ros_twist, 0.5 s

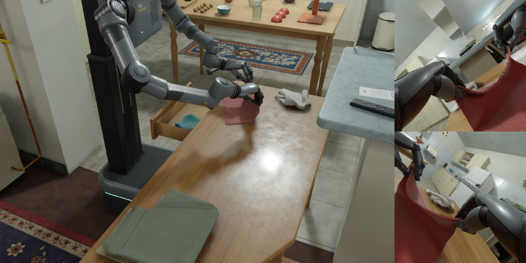R 638 -24 829, 33 36 -87, 61 62 49, 0, tips 16 45 122, 24 56 125, 6 51 124, -13 48 121. L 556 164 827, 68 -1 -74, -74 -1 -68, 0, tips 16 -40 124, 24 -53 126, 6 -51 126, -13 -48 121. Base. Camera 946 -1441 1657, -32 76 -57, 93 37 -1

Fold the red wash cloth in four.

right_twist: {linear: {x: -0.086, y: -0.033, z: -0.011}, angular: {x: 0.04, y: -0.04, z: 0.00}}
right_gripper: {position: 0.000}
right_thumb: {thumb_x: 0.000, thumb_y: -0.001, thumb_z: 0.001}
right_index: {index_x: 0.000, index_y: -0.003, index_z: -0.001}
right_middle: {middle_x: 0.000, middle_y: -0.002, middle_z: -0.002}
right_ring: {ring_x: 0.000, ring_y: -0.002, ring_z: 0.000}
left_twist: {linear: {x: -0.079, y: -0.022, z: -0.013}, angular: {x: 0.00, y: 0.05, z: -0.05}}
left_gripper: {position: 0.000}
left_thumb: {thumb_x: 0.000, thumb_y: 0.000, thumb_z: 0.000}
left_index: {index_x: 0.000, index_y: 0.000, index_z: 0.000}
left_middle: {middle_x: 0.000, middle_y: 0.000, middle_z: 0.000}
left_ring: {ring_x: 0.000, ring_y: 0.000, ring_z: 0.000}
cmd_vel: {linear: {x: 0.000, y: 0.000}, angular: {z: 0.000}}
